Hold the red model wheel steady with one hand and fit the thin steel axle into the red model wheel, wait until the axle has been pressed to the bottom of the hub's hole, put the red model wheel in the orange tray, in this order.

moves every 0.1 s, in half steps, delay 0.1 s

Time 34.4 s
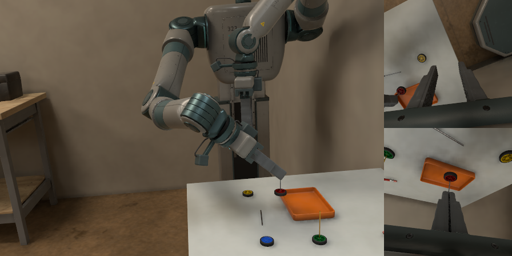C515 R549589458570568522471499596001e473553523 L535577505500600500523500597044e595452527

R568534517
R546534513
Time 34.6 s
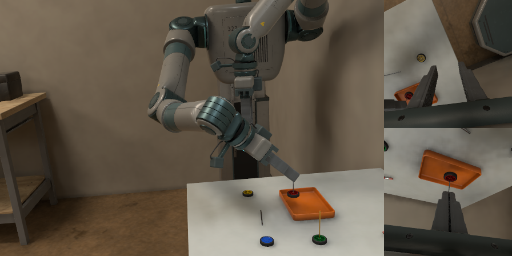C515 R559593460570568522471499596001e477555523 L535577505500600500523500597044e595452527

R529530507
R517526506
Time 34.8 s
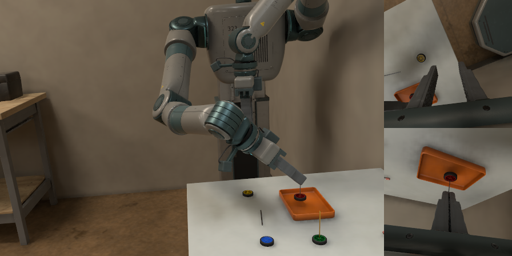C515 R562595461570568522471499596001e481557524 L535577505500600500523500597044e594452527

R508518503
R504512504
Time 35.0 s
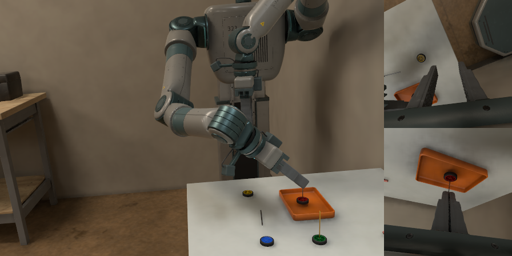C515 R564598461570568522471499596001e482558524 L535577505500600500523500597044e594452527

hold
hold
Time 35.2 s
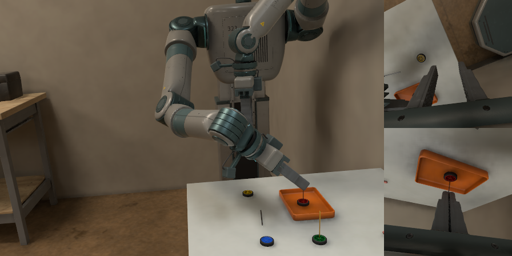C515 R564599461570568522471499596001e482559524 L535577505500600500523500597044e594452527

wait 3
R500498502
R500500500
hold
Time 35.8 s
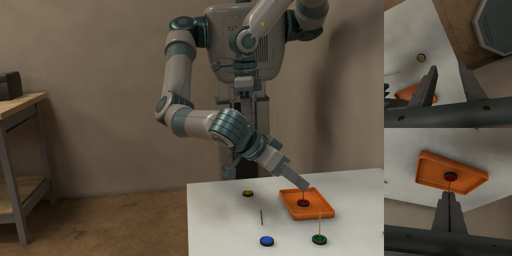C515 R564599461570568522471499596001e482559525 L535577505500600500523500597044e595452527

hold
hold
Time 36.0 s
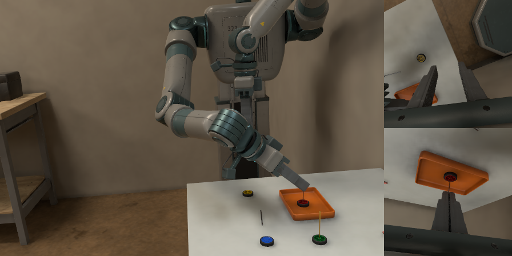C515 R564600461570568522471499596001e483559524 L535577505500600500523500597044e595452527

R500498504500500500525
hold
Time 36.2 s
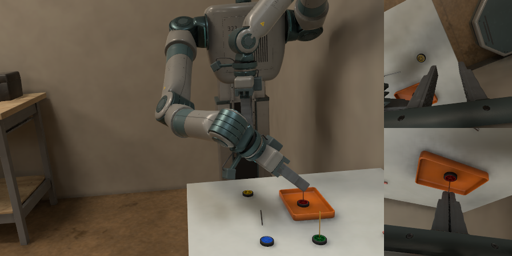C515 R564600461570568522471499596001e483559524 L535577505500600500523500597044e595452527

hold
hold
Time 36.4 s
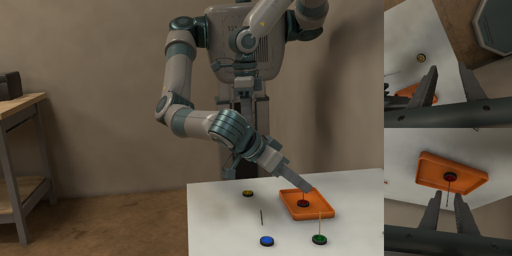C515 R564600461570568522471499596026e483559525 L535577505500600500523500597044e595452527

hold
R502498502
R500496500
R488488497
R471478493
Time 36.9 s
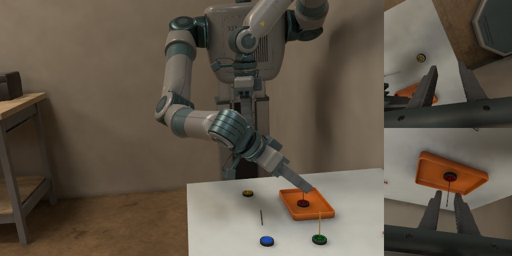C515 R564600461570568522471499596026e483559524 L535577505500600500523500597044e595452527

R453466489
R440456486
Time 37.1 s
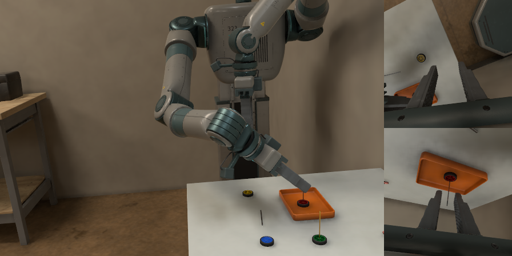C515 R562598460570568522471499596026e481558524 L535577505500600500523500597044e595452527

R436448484
R436442482
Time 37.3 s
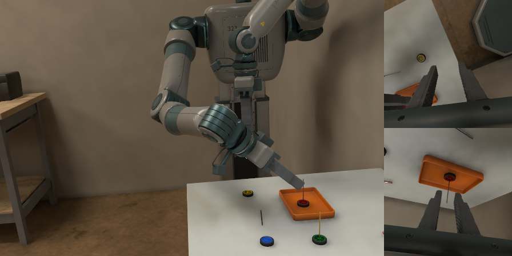C515 R557595459570568522471499596026e478556524 L535577505500600500523500597044e595452527

R442446486
R453454489
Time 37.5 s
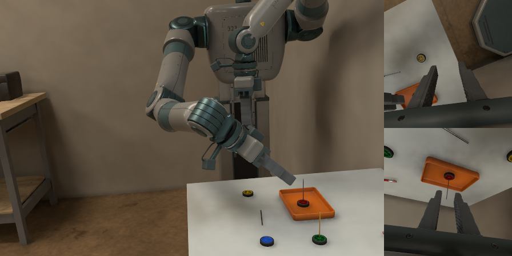C515 R551591457570568522471499596026e475553523 L535577505500600500523500597044e595452527

R465464492
R475474494
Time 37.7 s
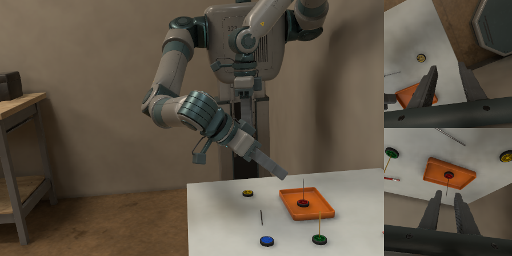C515 R547587456570568522471499596026e473551522 L535577505500600500523500597044e595452527

R486484499
R494490501
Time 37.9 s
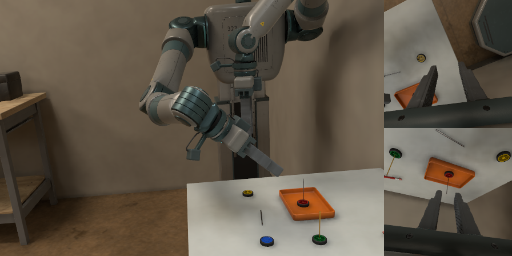C515 R544584455570568522471499596026e472549521 L535577505500600500523500597044e595452527

hold
hold
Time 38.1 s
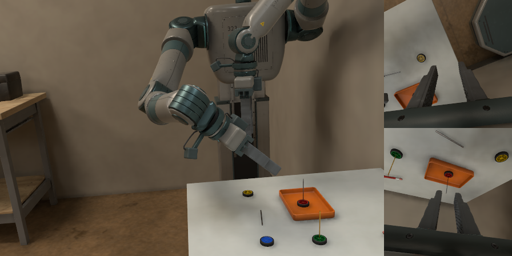C515 R543584455570568522471499596026e471549521 L535577505500600500523500597044e595452527

hold
hold
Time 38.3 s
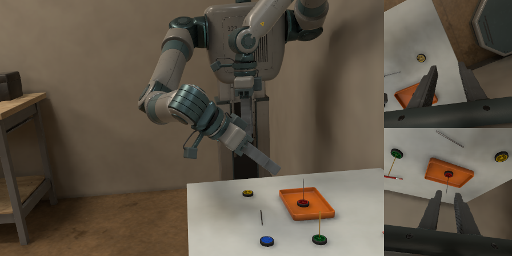C515 R543583455570568522471499596026e471549521 L535577505500600500523500597044e595452527

hold
hold
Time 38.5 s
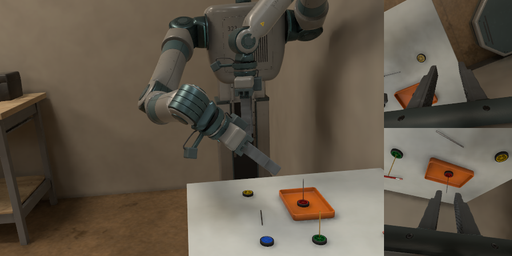C515 R543583455570568522471499596026e471549521 L535577505500600500523500597044e595452527

hold
hold
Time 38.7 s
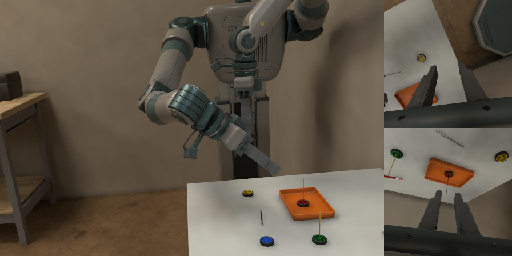C515 R543583455570568522471499596026e471549521 L535577505500600500523500597044e595452527

hold
hold
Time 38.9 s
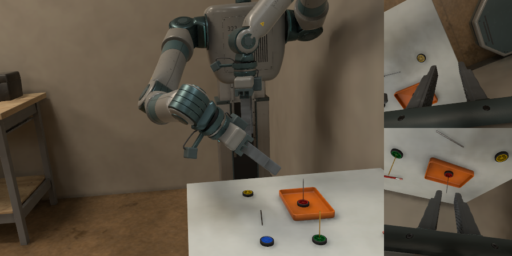C515 R543583455570568522471499596026e471549521 L535577505500600500523500597044e595452527

hold
hold
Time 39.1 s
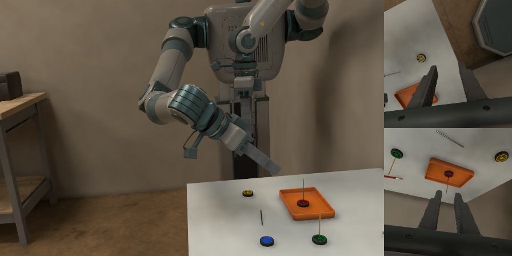C515 R543583455570568522471499596026e471549521 L535577505500600500523500597044e595452527

hold
hold
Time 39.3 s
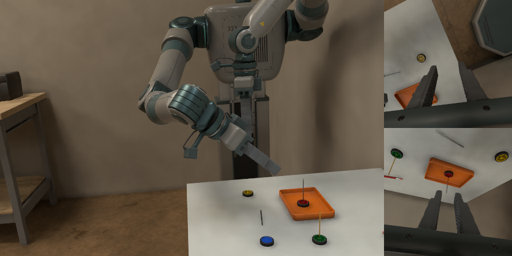C515 R543583455570568522471499596026e471549521 L535577505500600500523500597044e595452527

hold
hold
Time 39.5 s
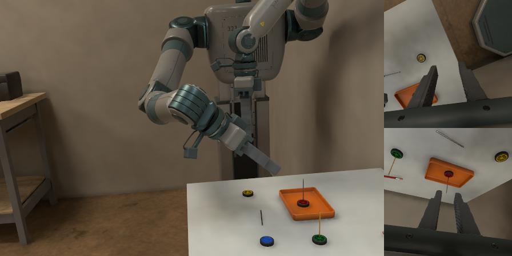C515 R543583455570568522471499596026e471549521 L535577505500600500523500597044e595452527

hold
hold
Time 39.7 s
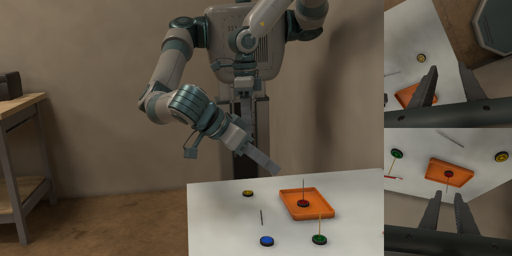C515 R543583455570568522471499596026e471549521 L535577505500600500523500597044e595452527

done
